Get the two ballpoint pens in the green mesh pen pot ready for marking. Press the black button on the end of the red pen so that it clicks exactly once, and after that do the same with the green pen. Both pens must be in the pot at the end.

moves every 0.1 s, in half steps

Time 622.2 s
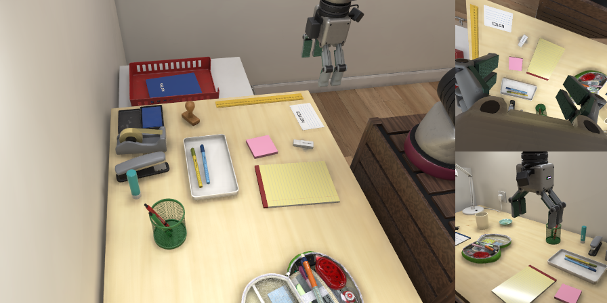C546 R557626443499600500518500402112

R502498498500500500460
R489500489502498500460
R467504474502496502460
R441510457504496504500
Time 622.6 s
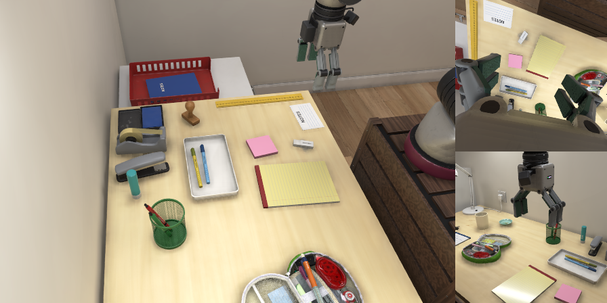C546 R552627440499600501520502402099

R422514443506496505460
R407516433507496507460
R400518426505498511460
R396520424503500512460
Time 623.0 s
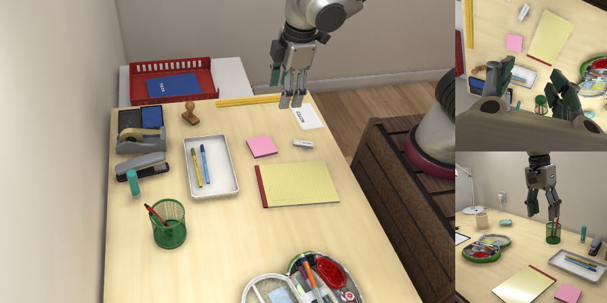C546 R533631426494600506522507403061

R394520423502500514460
R394520423502502516479
R394518423500504516500
R394518423498506518500
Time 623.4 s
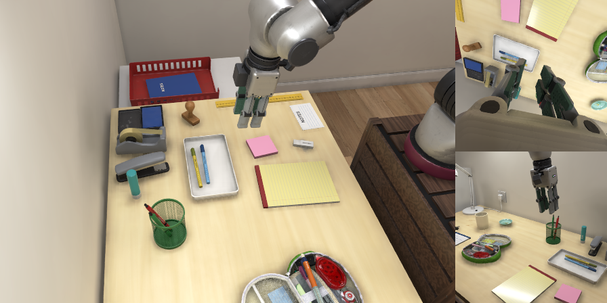C546 R510636410485599508519511402031

R394520425498506520500
R394520423496506520500
R394522423494508519500
R398524426494508519500
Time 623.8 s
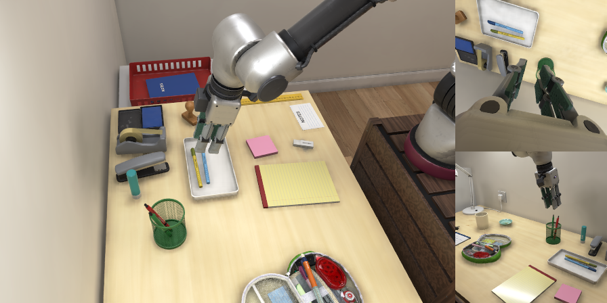C546 R489641394474596506512510401028

R401526430494506517500
R405528433494506517500
R409530435492506515500
R418530440492504515500
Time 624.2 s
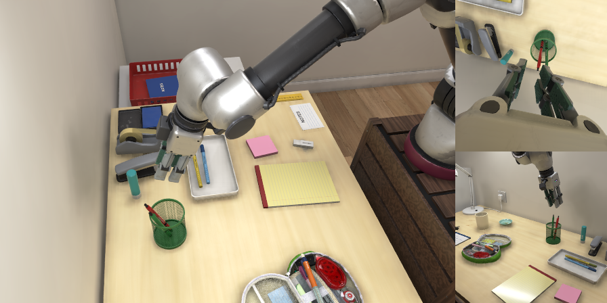C546 R469647380465593504507507400028

R429526452494504513500
R450516466495502511500
R472506481
R489500493498500504500
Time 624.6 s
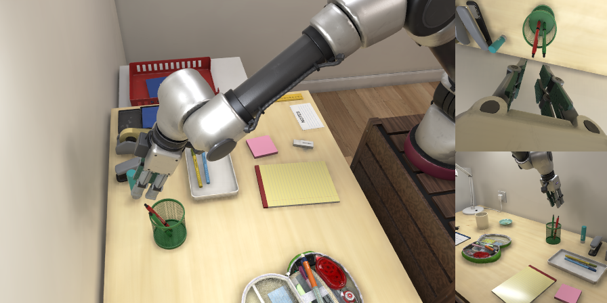C546 R460651374460591502506504400028

R494498495
hold
hold
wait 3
R504494502
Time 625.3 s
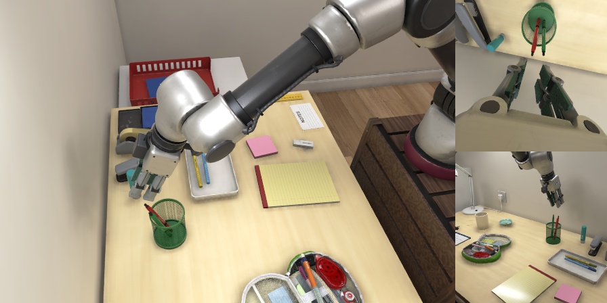C546 R460651373459591501505504400028

hold
R504494502
hold
hold
R492512501504506496485
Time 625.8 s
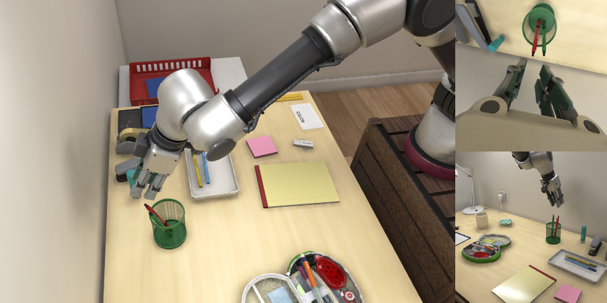C546 R460651374459591501505504400028

R482528502509512495500
R476542501509514493500
R478538501509514493500
R480536502509512491500
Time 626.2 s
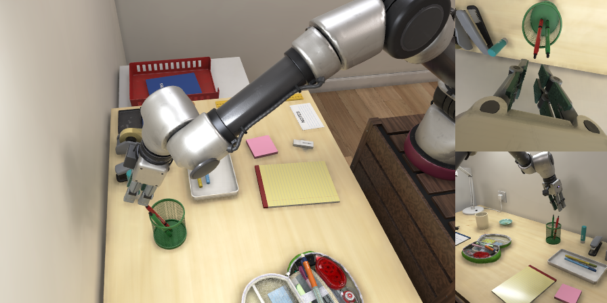C546 R455658374464593510497510401015

R482534502509510493500
R490528503506506497500
R498520504504504498500
R502514502
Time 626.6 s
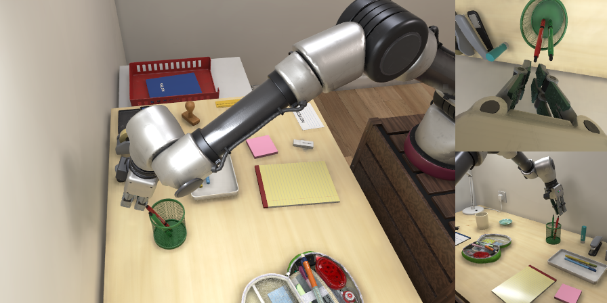C546 R453665374468593517492515401013

R504514502
R504510502
hold
hold
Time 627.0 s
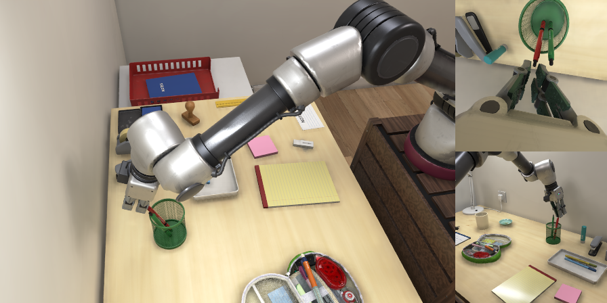C546 R453667375469593517492515401013

hold
R502496500500500500487
hold
hold
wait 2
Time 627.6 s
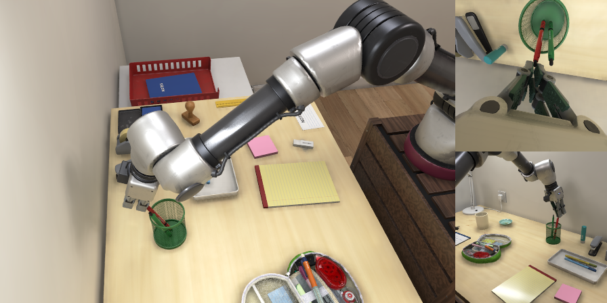C546 R453667375469593517492515401005

hold
R500494500
R496476500
R492456497
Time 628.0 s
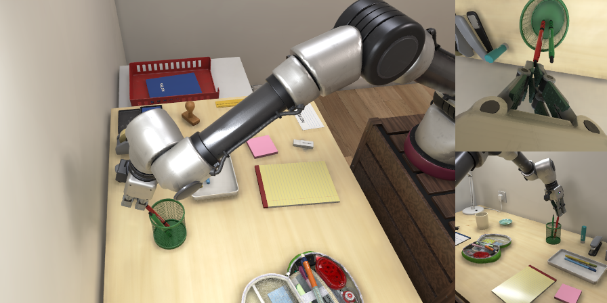C546 R452665374469593517492515401005

R492436497
R494430497
R498418500
R500414500
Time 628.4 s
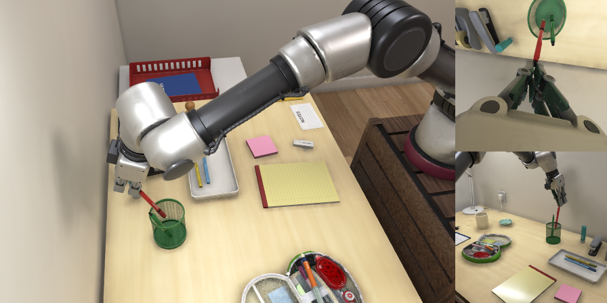C546 R451652374469593517492515401005

R500424500
R500444500
R500466500
R502482500
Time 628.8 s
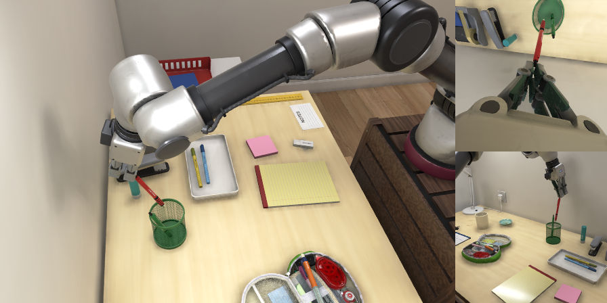C546 R451640374469593517492515401005

hold
hold
R528498501496500498500
R558496503493498493500
R588494502489498491500
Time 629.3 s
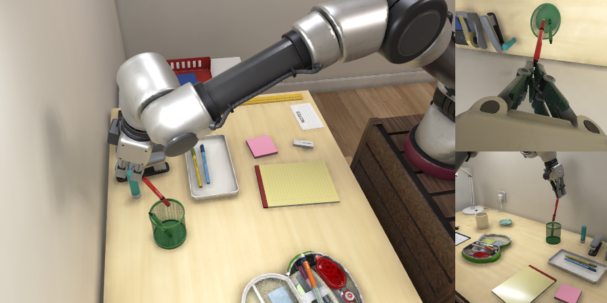C546 R456640374470594515492513401005

R606498502485500486500
R621504502486500484500
R625514502486500482500
R621528502488502483500
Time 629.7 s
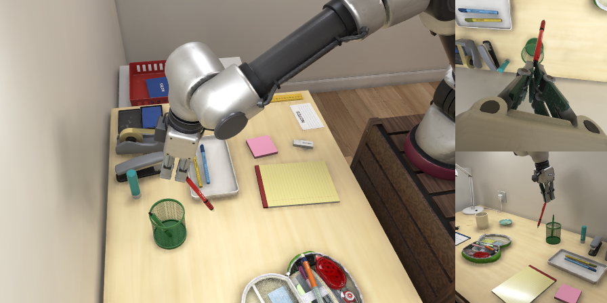C546 R479642375479598505494504400005

R612540503490502481500
R604554502494502481500
R599562501496500481500
R590564502498502482500
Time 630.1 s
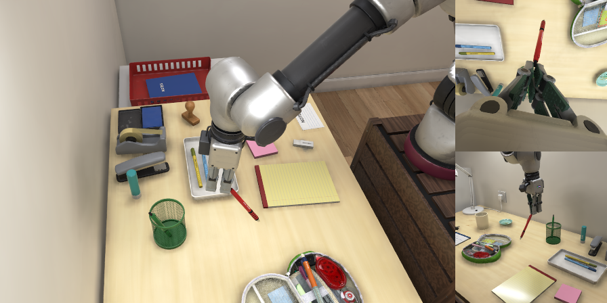C546 R500653375491600500493500400005

R580562503498502484500
R564560501499502488500
R548560501499500494500
R532558502
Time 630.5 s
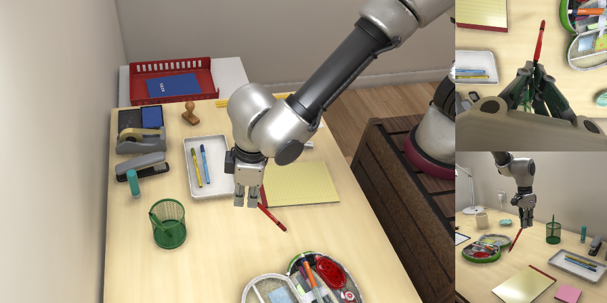C546 R513665376499600500492500400005

R518558504
R494552503
R473546503
R465542504
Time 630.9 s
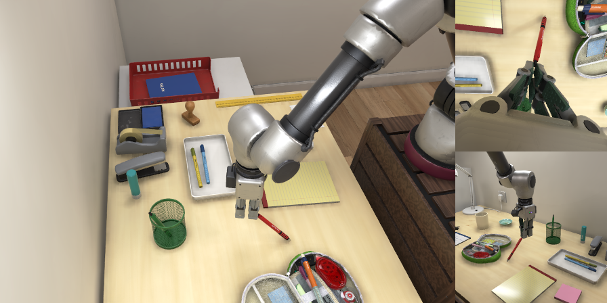C546 R513678376500600499492499400005

R467546504
R473548503
R480550502
R486546502
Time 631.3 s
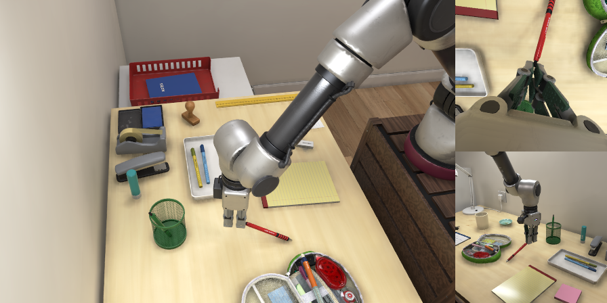C546 R507688377500600499492499400005

R488540501
R492532501
R496526502
R498522500
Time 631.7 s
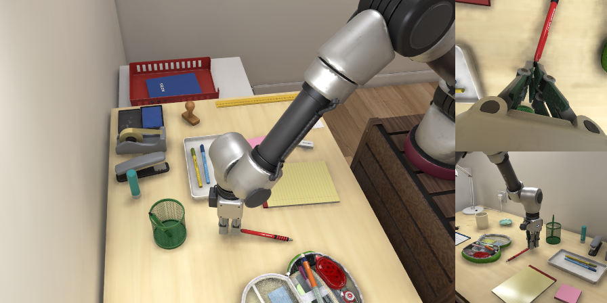C546 R505696377500600499492499400005

R500522500
R500512500
hold
R502498500
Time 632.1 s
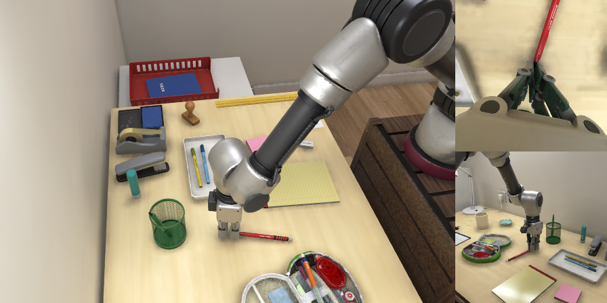C546 R504699377500600499492499400005

R502498500
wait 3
R500496498
hold
hold
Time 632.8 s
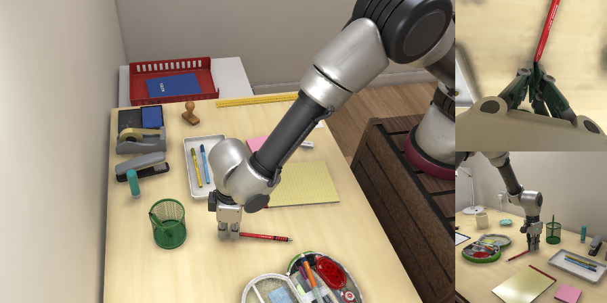C546 R504700377499600499492499400005

hold
R502500500
R502504500
R502506500
R502506500
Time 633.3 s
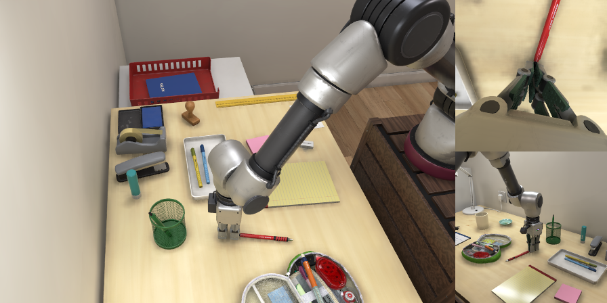C546 R504701377500600499492499400005

R502506500
R502508500
R502496500
hold
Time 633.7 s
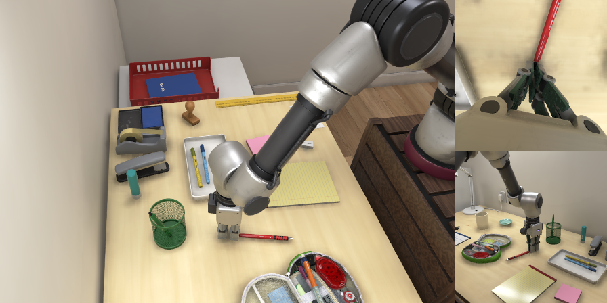C546 R504701377499600499492499400005

hold
hold
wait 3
R502494500
hold
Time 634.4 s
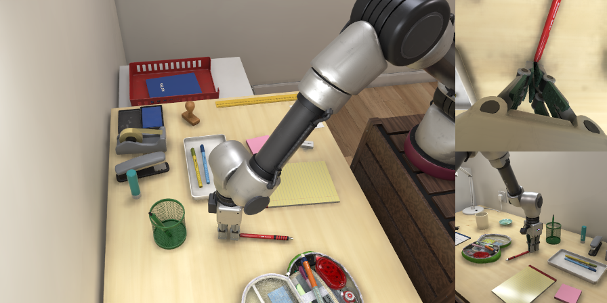C546 R504701377499600499492499400005

hold
hold
R502498502500500500525
hold
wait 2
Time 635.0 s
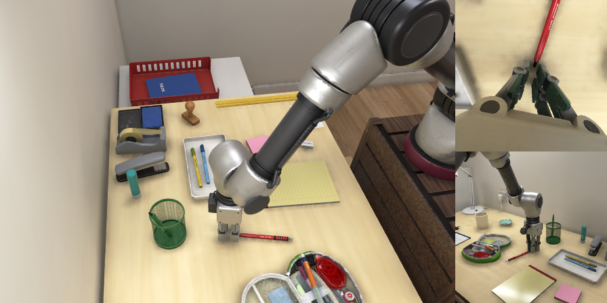C546 R504701377499600499492499400026

hold
R500496500
R506494499
R518492498
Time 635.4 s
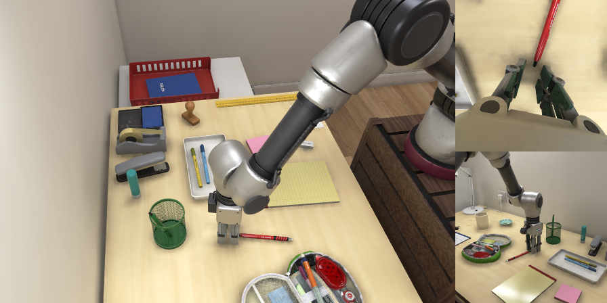C546 R505701377500600499492499400031

R535492496
R549494496
R555496496
R551498498
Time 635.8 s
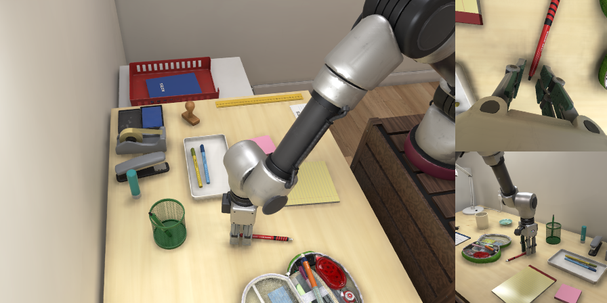C546 R512700376499600499492499400031

R539498496
R524500499
R516500500
R510500499
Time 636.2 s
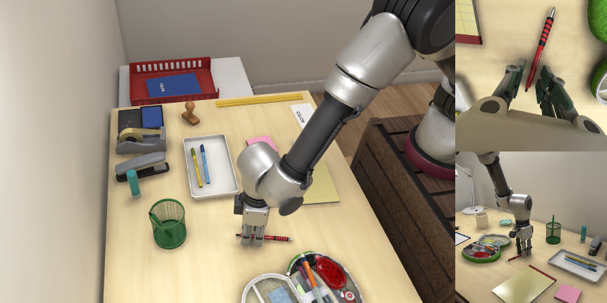C546 R519701376499600499492499400031

hold
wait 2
R502498500500500500469
hold
hold
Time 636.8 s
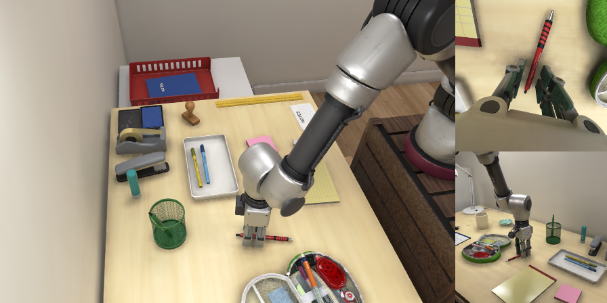C546 R520701375500600499492499400031

hold
hold
hold
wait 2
R500488502501500494500
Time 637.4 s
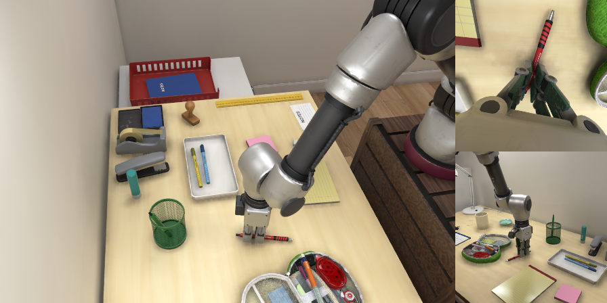C546 R520701375500600499492499400009

R502474500500500482500
R502468500499500470500
R502474500497500457500
R502482500496500449500
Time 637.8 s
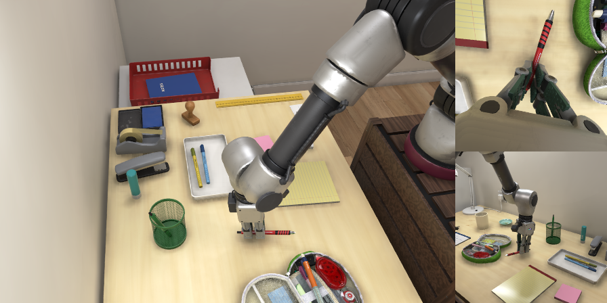C546 R520696376518598499492501400009

R502484498494500447500
R500484498494500447500
R500484500494500447500
R500486500496500451500
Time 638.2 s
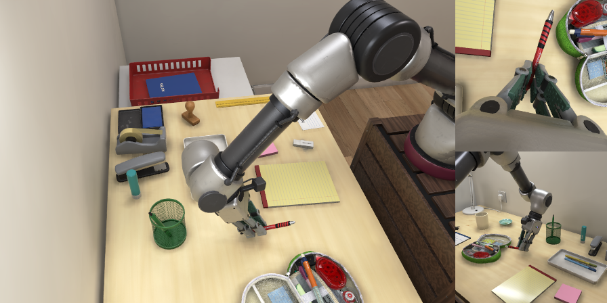C546 R520693375552585496492500400009

R500490500497500457500
R496500502497500470500
R492512501498500482500
R490516501499502492500
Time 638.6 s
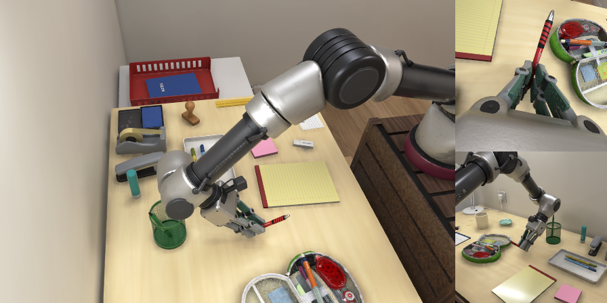C546 R518694375570572495493501400009

R490514501
R490510503
R490508503
R492508501
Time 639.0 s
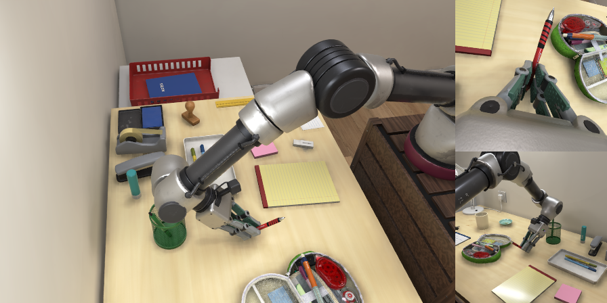C546 R516696376571571495492501400009

hold
hold
hold
R512486499498500504500
R522466499495500509500
